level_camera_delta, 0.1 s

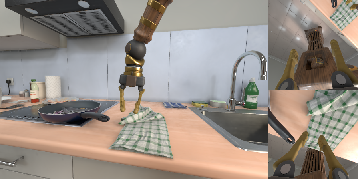R -16 105 390, -10 99 3, 99 10 -11, 31. L -145 -145 143, 0 100 0, 75 1 66, 100. Camera 1097, 0 9 100, 100 -1 0

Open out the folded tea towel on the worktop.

R488510457500458494500 L500500500500500500500
